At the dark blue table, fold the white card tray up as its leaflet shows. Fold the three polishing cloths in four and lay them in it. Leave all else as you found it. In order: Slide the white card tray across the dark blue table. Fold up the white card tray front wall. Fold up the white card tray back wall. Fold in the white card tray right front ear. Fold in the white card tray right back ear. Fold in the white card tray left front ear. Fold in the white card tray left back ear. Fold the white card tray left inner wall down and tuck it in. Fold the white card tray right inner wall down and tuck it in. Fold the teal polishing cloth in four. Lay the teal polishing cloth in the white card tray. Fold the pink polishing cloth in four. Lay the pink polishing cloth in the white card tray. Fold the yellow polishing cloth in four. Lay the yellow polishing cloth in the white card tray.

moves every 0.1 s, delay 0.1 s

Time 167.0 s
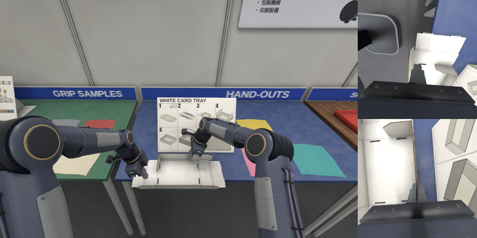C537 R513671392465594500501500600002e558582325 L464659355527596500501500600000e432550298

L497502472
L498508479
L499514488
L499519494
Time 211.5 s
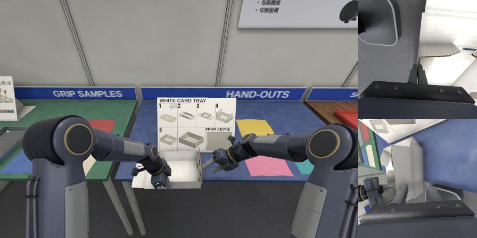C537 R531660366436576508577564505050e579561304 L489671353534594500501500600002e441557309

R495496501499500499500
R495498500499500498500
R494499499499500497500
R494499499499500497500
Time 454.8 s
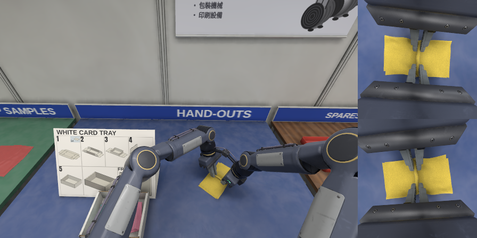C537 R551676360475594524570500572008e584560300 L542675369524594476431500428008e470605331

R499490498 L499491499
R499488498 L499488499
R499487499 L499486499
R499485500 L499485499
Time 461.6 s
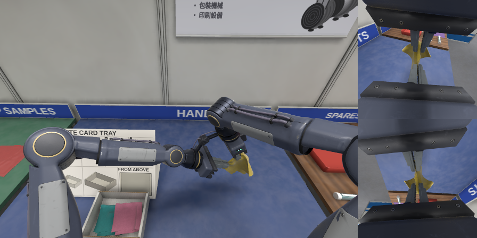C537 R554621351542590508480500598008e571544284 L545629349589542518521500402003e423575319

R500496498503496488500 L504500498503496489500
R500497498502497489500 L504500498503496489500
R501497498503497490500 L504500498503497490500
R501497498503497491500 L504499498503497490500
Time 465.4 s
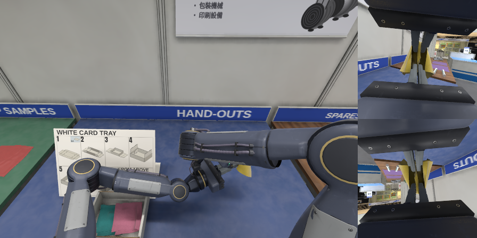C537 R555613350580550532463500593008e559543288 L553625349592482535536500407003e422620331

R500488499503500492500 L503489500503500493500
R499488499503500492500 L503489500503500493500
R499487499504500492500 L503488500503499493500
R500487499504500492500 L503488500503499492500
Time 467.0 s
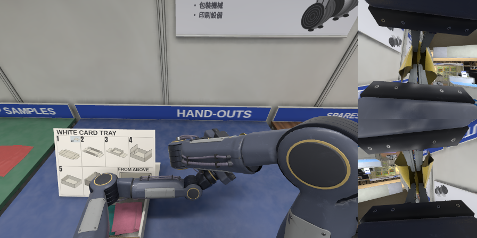C537 R555597350592512537463500593008e547542286 L557609351578446530536500407003e433640331

hold
hold
hold
hold
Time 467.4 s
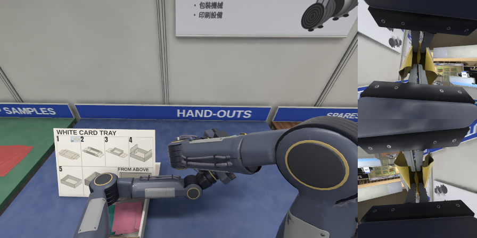C537 R555597350592512537463500593008e547542286 L557609351578446530536500407003e433640331

hold
hold
hold
L500500499500500500528
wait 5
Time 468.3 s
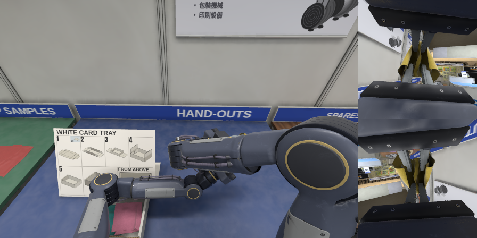C537 R555597350592512537463500593008e547542286 L557609351578446530536500407029e433640331

hold
hold
hold
hold
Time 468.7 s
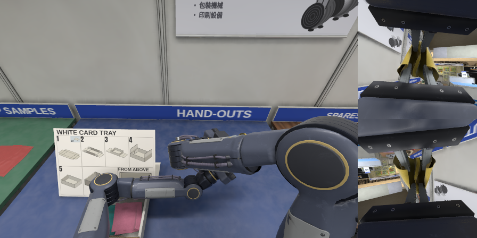C537 R555597350592512537463500593008e547542286 L557609351578446530536500407031e433640331

hold
L497501497
L493504496e494507497
R500500498500501503500 L491506495
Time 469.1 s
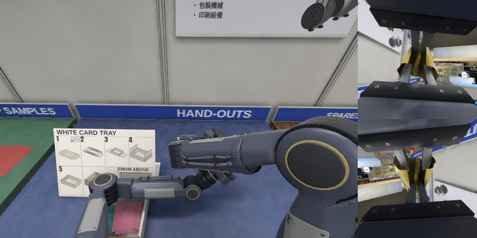C537 R555597350592512537463500593008e547542286 L556609350578446530536500407031e433640331

R501500498499501505500e501497494 L490506495
R503499499498501507500 L490506495
R503499500497500507500 L490507495
R503500500497500507500 L492506495499500502500
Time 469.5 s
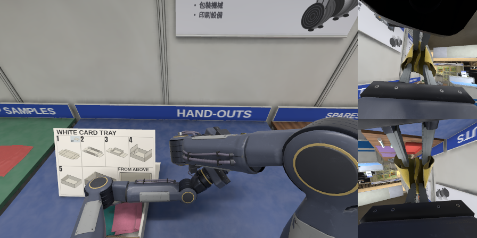C537 R556597350591520535464499593008e548541284 L552612349578446530536500407031e429642329

R503501500497500508500 L493506496498500504500
R503500500497500509500 L495506496498500505500
R503500500497500509500 L496506497498500506503
R504500499496500510500 L496506497498500506500
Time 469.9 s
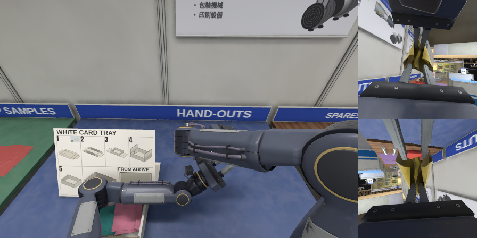C537 R557597350588533534464499593008e552540281 L549615348581451532536499407031e424642328

R504501500496500510500 L496506497498500507500
R504501500496500511500 L496507497497500507500
R504501500496500511500 L496507497497500507500e490489499
R505500500496499511500 L496507497497500507500e490488499
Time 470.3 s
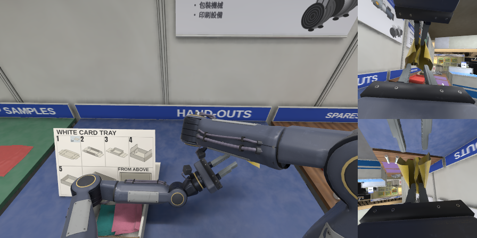C537 R559598351582548532464500593008e557539278 L548618347586461534536500407034e420637328

R505500500496500512500 L495507496497500508500e492482500
R505501500495500512500 L495508496497500508500e491480500
R504500501495500512500 L495508496497500508500e492478500
R505500500495500513500 L495508497497500508500e493476500
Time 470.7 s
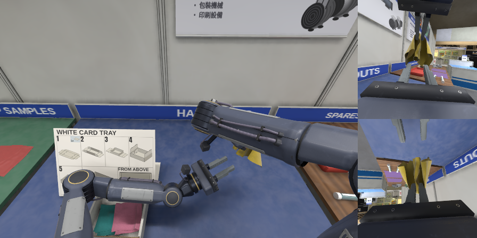C537 R561598351572563528464500593008e562539275 L546622346589472535536499407034e416631328

R505501500495500513500 L495508496497500508500e493478499
R505501500495500513500 L495507496497500508500e495475499
R505501501495500514500e505501498 L495508496497500508500e496475499
R504502500495500514500e508502497 L495508497497500508500
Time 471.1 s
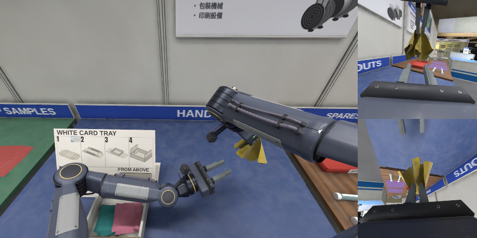C537 R563599352558578522464500593008e566538272 L543626345592485536536500407034e413621328

R503503500495499514500 L495507497497500508500
R503503500495500514500 L494508496497500508500
R503504500495500514500 L494508496497500507500
R502504500494500514500 L494507496497500507500
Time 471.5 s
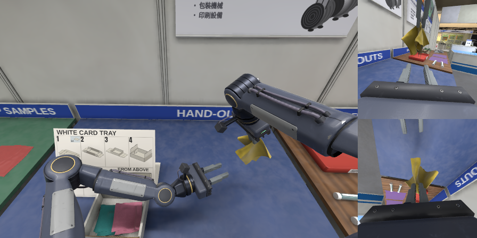C537 R564601353540590516464499593008e570539271 L541630344593497537537500407034e412610326

R502504500494500514500 L495507497497500508500
R502504500494500514500 L495507497497500508500
R503504499495500514500 L495507496497500507500
R502504499495500515500 L495507496498500506500
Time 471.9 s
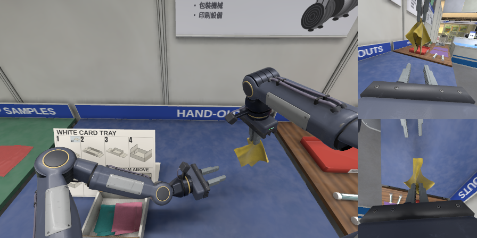C537 R565603353520598508464500593008e572540272 L539633343593509536537500407034e412599325

R502504500495500515500 L495506497498500506500
R502504500495500514500 L495506497498500506500
R502504500495500513500 L495505497498500506500
R502504500494500513500 L496505497498500506500
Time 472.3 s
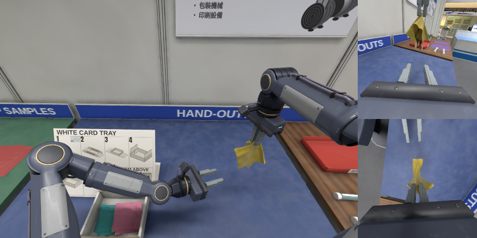C537 R566605353499600500464499593008e574541274 L536636342591518536537500407034e412591322

R502504500495500513500 L496505497498500505500
R502504499495500513500 L496504497498500504500
R502503499495500513500 L496504497498500504500
R502503500495500513500 L497504498498500504500
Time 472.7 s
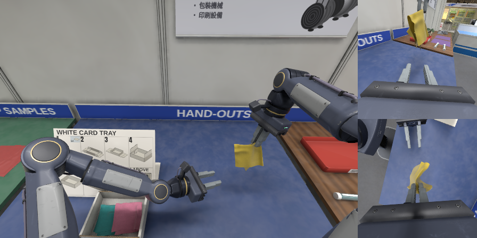C537 R567607353479598493464500593008e577544279 L535638341590526535537500407034e414585320

R502504500495500512500 L497503498499500504500
R501503500495500511500 L498501499
R501503499496500511500
R501503499496500511500
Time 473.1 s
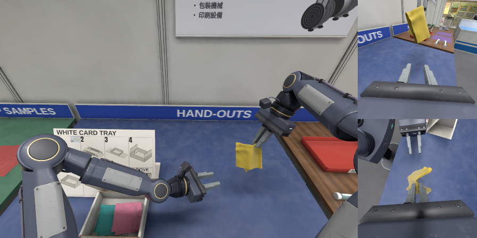C537 R568608354463592486464500593008e580547284 L534639340589530535537500407034e415581319

R502503499496500510500
R501503500496500510500
R501502500497500509500
R501502500497500509500
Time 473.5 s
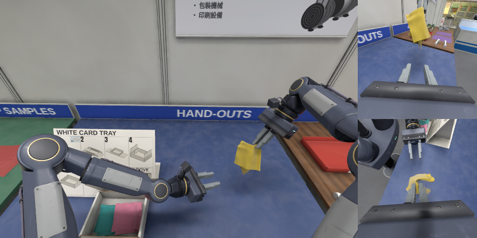C537 R569610354449584481464500593008e583551288 L534639340589530535537500407034e415581319

R501502499497500509500
R501502499497500508500
R501502499497500507500
R500502499497500507500
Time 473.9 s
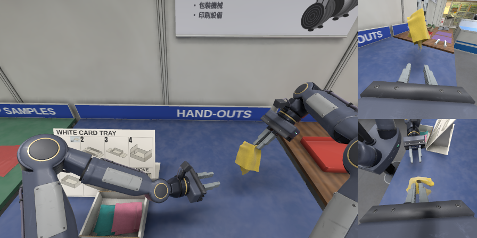C537 R570611354439576477464499593008e586555292 L534639340589530535537500407034e415581319

R500501500497500506500
hold
hold
R499499498
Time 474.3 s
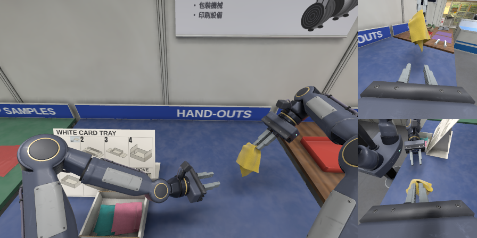C537 R570612355434571475464500593008e588558294 L534639340589530535537500407034e415581319

hold
hold
hold
hold
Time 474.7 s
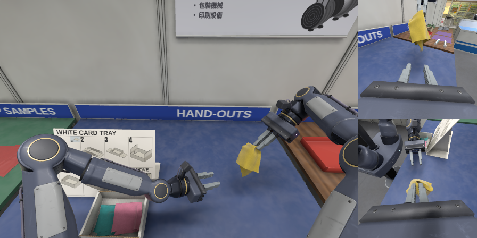C537 R570612354434571475464500593008e588558294 L534639340589530535537500407034e415581319

hold
hold
hold
hold
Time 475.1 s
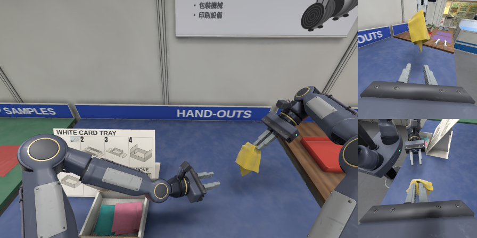C537 R570612354434571475464500593008e588558294 L534639340589530535537500407034e415581319

hold
hold
hold
R500499498500499500500 L500499498499500500500
R500499497501498500500 L501499497499501499500
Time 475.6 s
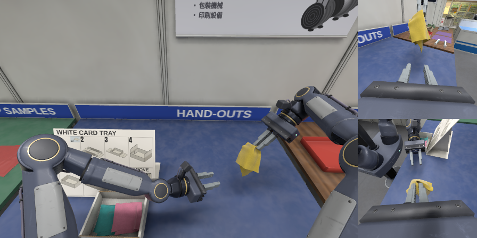C537 R570612354434571475464500593008e588558294 L534639340589530535537500407034e415581319

R500499496501497500500 L502499497
R499499495501497499500 L502499497499502498500
R500500494500497499500 L503498496498503498500
R500499494501496499500 L503498496499503498500
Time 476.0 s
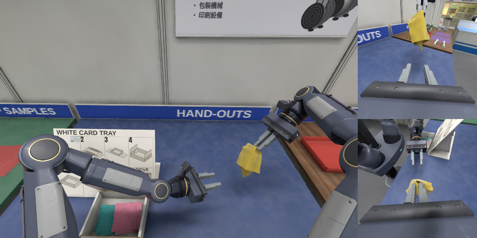C537 R570612353435571473461499592008e588558294 L535639339590530533535498406034e414583320

R500499493501495499500 L504498495499503497500
R500499492501495499500 L504498494498503497500
R500500492501494499500 L504498494498504497500
R500499491501493499500 L505498493498505496500
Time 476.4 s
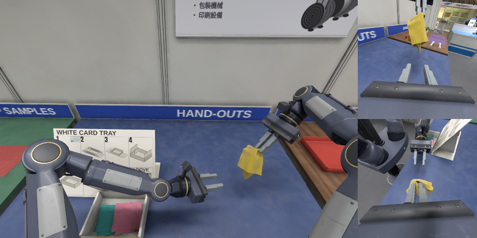C537 R570612351438573470455499589008e587557293 L537639338592527528531494405034e412588321

R500499491501493499500 L506498493497505496500
R500499490501493498500 L506497493497505496500
R501499489502492498500 L506497493497505496500
R500499490502492499500 L506497493497505496500
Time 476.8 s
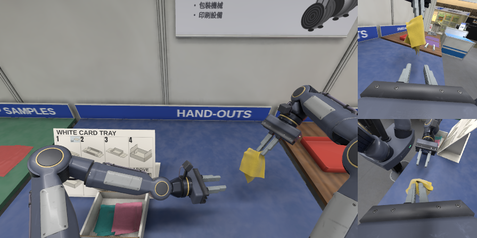C537 R571612347443574465446499584008e587556292 L539638335595523520523489403034e410597323

R501499490501492499500 L507497492497506496500
R501499489501492498500 L507497492497506495497
R501499489502492498500 L506497492497506495500
R501499488502491498500 L507497492497506495500
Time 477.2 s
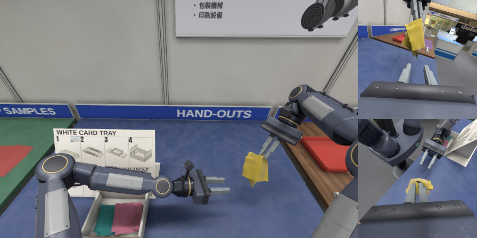C537 R571612343449576460436498577008e586554290 L542637332598518511514483402034e409608325

R501500488502491498500 L507497491497506495500
R501500489502491498500 L507497491497506495500
R501499489501491498500 L506497492497505495500
R501499489501492498500 L506496492497505495500
